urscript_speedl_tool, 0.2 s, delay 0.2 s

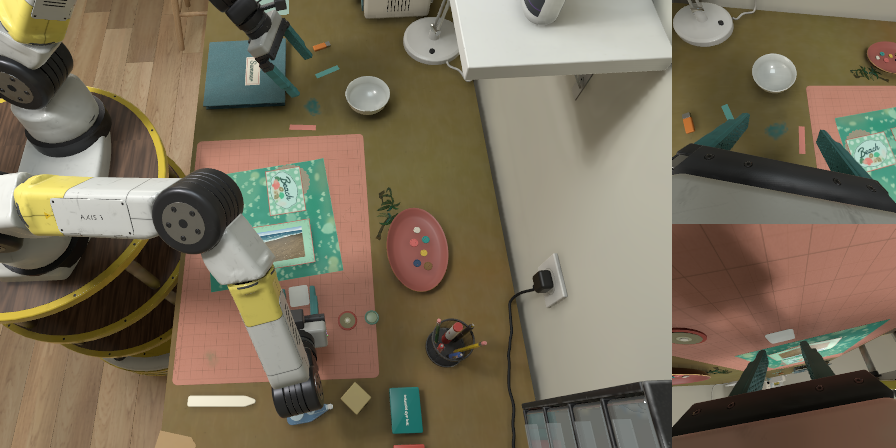R -118 990 278, -9 58 81, -99 0 -11, 53. L -120 889 807, 52 84 -12, -23 0 -97, 110. Camera 1024, -3 91 41, 100 3 0

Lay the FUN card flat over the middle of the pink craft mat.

speedl(in_tool([0.002, -0.005, 0.000, -0.01, 0.03, -0.05]), a=5) # right
rq_move(131) # right
speedl(in_tool([0.000, 0.000, 0.000, 0.00, 0.00, 0.00]), a=5) # left
rq_move(0) # left
